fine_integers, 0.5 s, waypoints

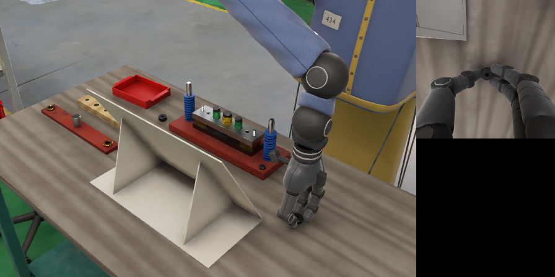R 673 225 877, -1 -1 -100, -100 -4 1, 18, tips 0 -21 176, 15 20 178, -15 19 178. Camera 1372 627 1651, -58 -57 -58, -70 72 -1
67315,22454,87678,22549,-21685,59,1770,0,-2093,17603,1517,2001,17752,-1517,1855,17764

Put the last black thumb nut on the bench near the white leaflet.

67258,22376,86884,22613,-21724,60,2268,0,-2403,17601,1517,2298,17748,-1517,2124,17739
